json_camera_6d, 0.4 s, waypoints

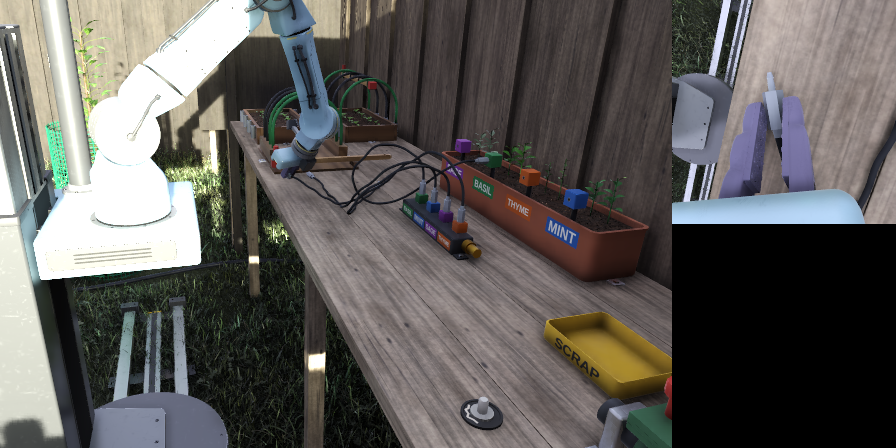R -121 -138 1407, -43 55 72, 74 -23 63, 13. Base. Camera 448, 3 -93 -37
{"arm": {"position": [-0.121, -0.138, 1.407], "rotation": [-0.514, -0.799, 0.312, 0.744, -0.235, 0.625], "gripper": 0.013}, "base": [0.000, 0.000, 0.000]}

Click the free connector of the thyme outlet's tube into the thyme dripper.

{"arm": {"position": [-0.094, -0.242, 1.285], "rotation": [-0.382, -0.757, 0.530, 0.874, -0.109, 0.473], "gripper": 0.001}, "base": [0.000, 0.000, 0.000]}
